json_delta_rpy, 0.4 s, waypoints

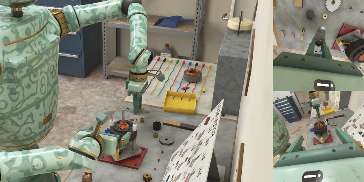R 455 -135 192, -4 95 -30, 100 4 0, 110. L 447 172 114, 0 0 -100, 2 -100 0, 23. Base. Camera 818 -995 823, -27 84 -46, 95 32 2

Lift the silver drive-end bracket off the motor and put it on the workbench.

{"right": {"position": {"x": -0.1, "y": -0.1, "z": 0.2}}, "left": {"position": {"x": -0.4, "y": -0.4, "z": -40.6}, "rotation": {"roll": 0.0, "pitch": -0.1, "yaw": 0.0}, "grip": 0.06}}
